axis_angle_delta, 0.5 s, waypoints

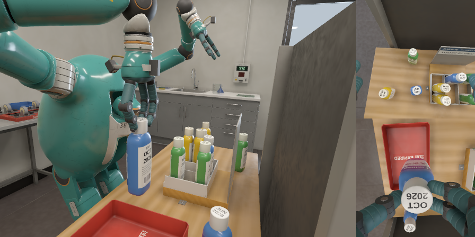R 391 -324 327, 0 1 -100, 1 100 1, 27, tips 0 -22 145, 12 22 146, -12 21 146. L 447 196 517, 59 0 -81, -1 -100 -1, 126, tips 0 75 145, 12 -74 147, -12 -74 147. Base. Camera 610 -700 441, -31 92 -23, 94 33 5

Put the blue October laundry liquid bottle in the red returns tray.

right position: -0.1 -2.3 -6.8; rotation: 0.13 0.99 0.01 0.4; gripper: 1.2; thumb: 0.0 1.6 -0.6; index: 0.0 -1.5 -0.5; middle: 0.0 -1.3 -0.4
left position: 0.0 0.0 0.0
base: 0.0 0.0 0.0
